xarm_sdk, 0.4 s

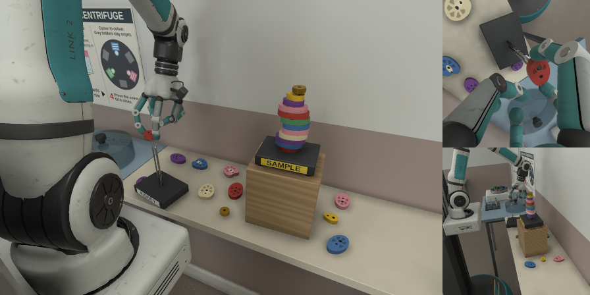R 423 151 194, -31 6 -95, -11 99 10, 41, tips 0 15 127, 41 -16 146, 24 36 146, -16 22 108, -26 -9 109. Camera -78 -296 523, 76 40 -51, 45 -89 -3
arm.set_servo_cartesian([422.8, 150.8, 194.0, 174.1, -17.6, -171.9])
arm.set_gripper_position(221)
arm.move_thumb(0.0, 15.4, 126.7)
arm.move_index(41.1, -15.6, 146.5)
arm.move_middle(24.1, 36.2, 146.5)
arm.move_ring(-15.7, 21.8, 108.0)
arm.move_little(-26.0, -8.7, 108.8)

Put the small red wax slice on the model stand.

arm.set_servo_cartesian([423.0, 150.5, 178.5, 174.1, -17.6, -171.9])
arm.set_gripper_position(141)
arm.move_thumb(0.0, 15.3, 126.7)
arm.move_index(35.7, -7.8, 144.7)
arm.move_middle(24.9, 28.1, 145.0)
arm.move_ring(-15.7, 21.9, 107.9)
arm.move_little(-26.1, -8.7, 108.7)
